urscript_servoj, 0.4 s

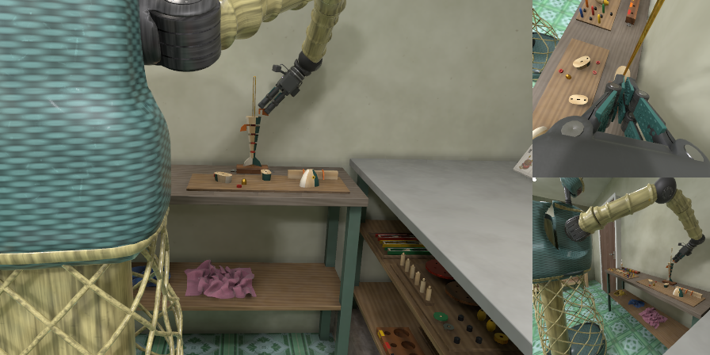R joints 119 42 21 69 0 -67 -111, 855 -431 249, 0 67 -75, 100 -1 -1, 3. Torso joints 722. Base. Camera -826 -316 463, 96 -7 -28, -6 -100 3
servoj([2.0781, 0.7330, 0.3657, 1.2006, 0.0028, -1.1679, -1.9355])
rq_move(248)
set_torso([0.722])
set_base([0.000, 0.000, 0.0000])

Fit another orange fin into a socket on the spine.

servoj([2.0582, 0.7346, 0.3708, 1.1997, 0.0043, -1.1528, -1.9465])
rq_move(255)
set_base([0.000, 0.000, 0.0001])
